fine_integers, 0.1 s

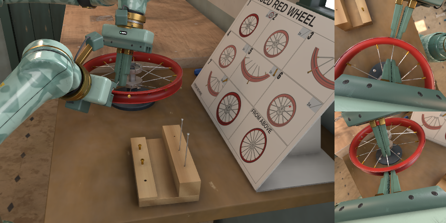R 532 95 68, 8 78 -62, 99 -11 -1, 5. L 541 168 78, -5 -40 -92, -99 11 0, 0. Base. Camera 806 -490 406, -19 84 -50, 97 24 3
53250,9450,6834,-17890,-15971,-8614,543,54076,16808,7850,18700,-20939,3858,27,0,0,0

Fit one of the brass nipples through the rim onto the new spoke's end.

53287,9455,6848,-17893,-15968,-8605,2043,54044,16713,7833,18653,-20969,3825,0,4,7,3
